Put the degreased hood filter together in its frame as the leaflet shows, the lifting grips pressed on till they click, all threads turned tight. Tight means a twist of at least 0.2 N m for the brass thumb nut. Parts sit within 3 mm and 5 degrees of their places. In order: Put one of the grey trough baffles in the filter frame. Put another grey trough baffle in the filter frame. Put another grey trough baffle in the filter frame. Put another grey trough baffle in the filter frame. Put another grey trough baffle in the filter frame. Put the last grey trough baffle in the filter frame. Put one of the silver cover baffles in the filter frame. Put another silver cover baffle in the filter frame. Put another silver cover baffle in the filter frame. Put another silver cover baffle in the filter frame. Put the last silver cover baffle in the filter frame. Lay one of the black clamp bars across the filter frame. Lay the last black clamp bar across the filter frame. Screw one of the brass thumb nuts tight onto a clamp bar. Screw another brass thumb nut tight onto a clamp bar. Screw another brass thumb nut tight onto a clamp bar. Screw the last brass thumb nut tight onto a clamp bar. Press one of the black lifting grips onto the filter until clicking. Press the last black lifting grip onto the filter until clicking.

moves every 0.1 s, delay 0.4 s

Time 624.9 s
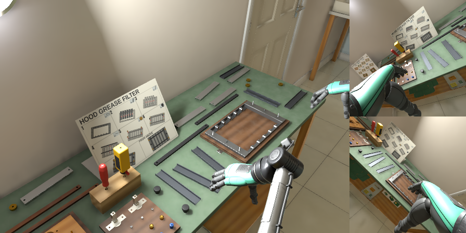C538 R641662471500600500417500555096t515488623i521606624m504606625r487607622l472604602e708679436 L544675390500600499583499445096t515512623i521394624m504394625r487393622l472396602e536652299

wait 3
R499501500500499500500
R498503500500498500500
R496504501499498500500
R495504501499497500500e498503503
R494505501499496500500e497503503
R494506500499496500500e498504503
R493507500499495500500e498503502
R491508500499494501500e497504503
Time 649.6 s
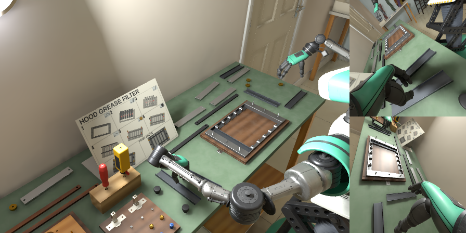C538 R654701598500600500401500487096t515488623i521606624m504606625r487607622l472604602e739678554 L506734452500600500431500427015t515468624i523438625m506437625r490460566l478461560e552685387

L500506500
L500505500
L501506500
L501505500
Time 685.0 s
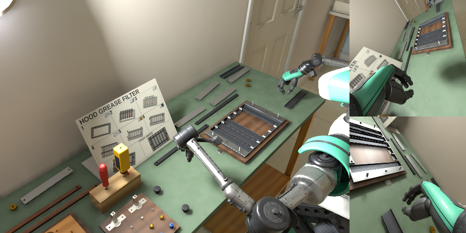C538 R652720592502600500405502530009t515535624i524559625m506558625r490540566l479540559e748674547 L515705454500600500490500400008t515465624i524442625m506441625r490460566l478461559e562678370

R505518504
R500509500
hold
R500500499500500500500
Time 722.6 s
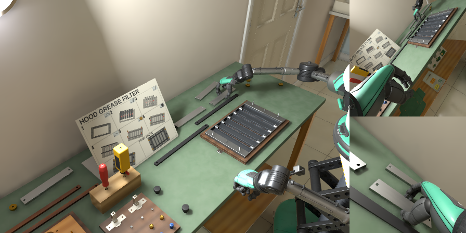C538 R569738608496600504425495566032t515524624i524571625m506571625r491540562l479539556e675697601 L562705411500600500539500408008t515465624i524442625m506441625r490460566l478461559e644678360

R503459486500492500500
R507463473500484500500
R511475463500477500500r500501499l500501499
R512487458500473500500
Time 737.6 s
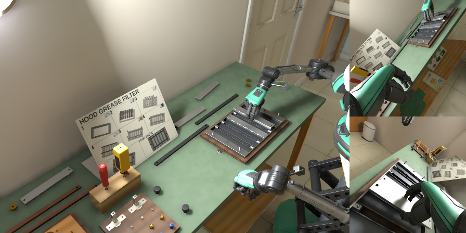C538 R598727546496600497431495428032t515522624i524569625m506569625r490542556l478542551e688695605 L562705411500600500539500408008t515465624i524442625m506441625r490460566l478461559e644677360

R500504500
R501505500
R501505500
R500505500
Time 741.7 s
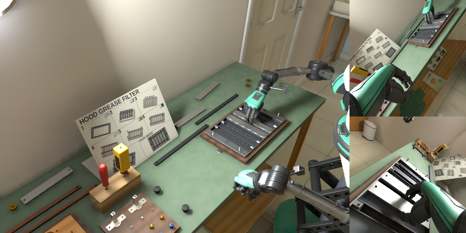C538 R598730547497600497431496428038t515519625i524572626m506572626r490543556l478542551e689696605 L562705411500600500539500408008t515465624i524442625m506441625r490460566l478461559e644677360

R465496555501529501500r500498504l500500503
R465500555501530501500t500501500r500499504
R465500555501530501500l500500502
R465500555501530500500e479499494
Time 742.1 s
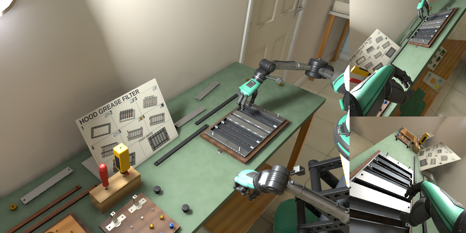C538 R589721561496600497414495450041t515519624i524574626m506574626r490542561l479540555e687694605 L562705411500600500539500408008t515465624i524442625m506441625r490460566l478461559e644677360

R465500555502530500500r500500501e475498492
R465501554502530501500e471498490
R465502554502530501500
R465504555502530501500
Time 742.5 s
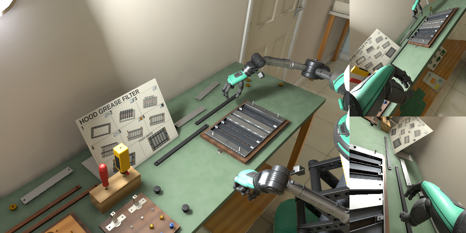C538 R574720583495600499401495489040t515519624i524575626m506574626r490540565l478540559e682694604 L562705411500600500539500408008t515465624i524442625m506441625r490460566l478461559e644677360

R466508553502529501500
R472517544502524501500
R479524533502518501500
R489524519502510500500
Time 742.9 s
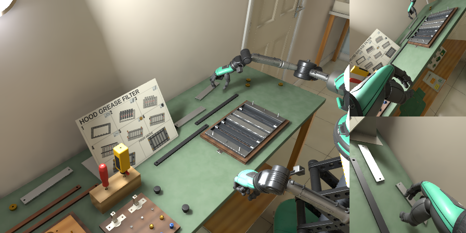C538 R560720605496600501405496530040t515520625i524575626m506574626r490540566l478540559e670693600 L562705411500600500539500408008t515465624i524442625m506441625r490460566l478461559e644677360

R496518507
R500510501
R500504500501500501500
R500501500
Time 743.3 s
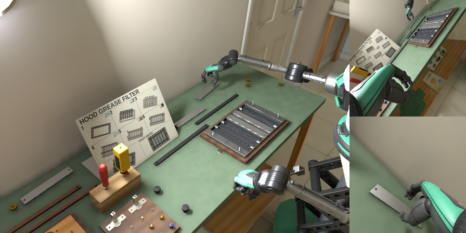C538 R549728621496600502418496557040t515520625i524575626m506574626r490540566l478540559e656692591 L562705411500600500539500408008t515465624i524442625m506441625r490460566l478461559e644677360

hold
hold
R500501499t500495500i500504500m500505500
R500503499500501500500
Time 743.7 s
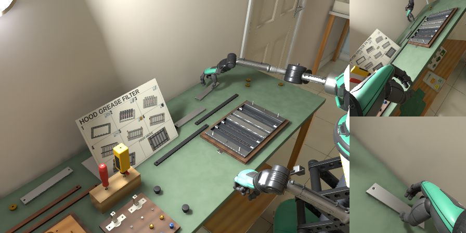C538 R549731622496600504419495559040t515520625i524575626m506574626r490540566l478540559e654693589 L562705411500600500539500408008t515465624i524442625m506441625r490460566l478461559e644677360

R500504498
R500505498
R500505498
R500505499
R500504500
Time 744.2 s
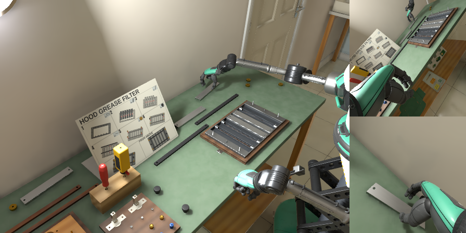C538 R549732622496600504419494559047t515516625i524578626m506578626r490540566l478540559e654694589 L562705411500600500539500408008t515465624i524442625m506441625r490460566l478461559e644677360

R500504500
R500505500
R500505500
R500505500
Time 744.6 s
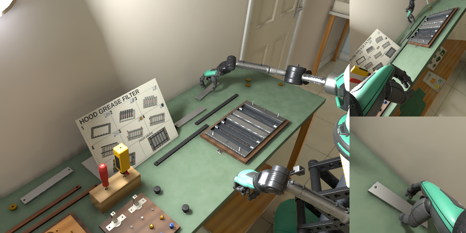C538 R549734621496600504420494559049t515515624i524578626m506579626r490540566l478540559e654695589 L562705411500600500539500408008t515465624i524442625m506441625r490460566l478461559e644677360

R500505500
R500506500
R501505500
R500500500
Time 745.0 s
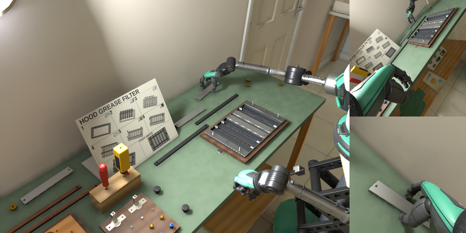C538 R549736621496600504420494559049t515515624i524578626m506579626r490540566l478540559e654695589 L562705411500600500539500408008t515465624i524442625m506441625r490460566l478461559e644677360

hold
hold
hold
R501500500
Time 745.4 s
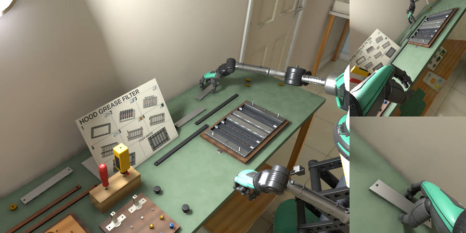C538 R549738621496600504420494559049t515515624i524578626m506579626r490540566l478540559e654696588 L562705411500600500539500408008t515465624i524442625m506441625r490460566l478461559e644677360

hold
Rt500503500i500497500m500497500
Rt500509500i500492500m500491500
Rt500513500i500488500m500487500
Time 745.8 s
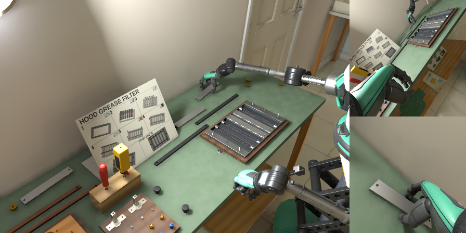C538 R548738621496600504420495559049t515515624i524578626m506579626r490540566l478540559e654696588 L562705411500600500539500408008t515465624i524442625m506441625r490460566l478461559e644677360

Rt500505500i500495500m500495500
Rt500504499i500498499m500499499r500500499
Rt501508498i499497499m500497498r500500497l501500498
Rt501510498i499496499
